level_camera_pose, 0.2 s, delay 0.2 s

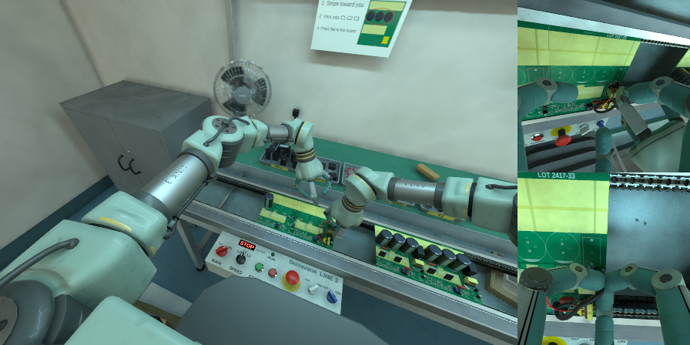R 281 593 361, 0 100 7, 65 6 -76, 0, tips 0 -7 132, 5 5 133, -6 5 132. L 215 527 442, 33 88 -35, 90 -18 40, 55, tips 0 35 136, 31 -18 137, -31 -18 137. Base. Head 22 42. Camera 684, 2 68 73, 100 -3 0
R570648340500600507565506424000t500500500i500500500m500500500 L554632361533588465590482540055t500500500i500500500m500500500 B500500500 E500500

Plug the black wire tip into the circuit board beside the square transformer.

R570649340500600507565506424031t500525477i471482461m529482464
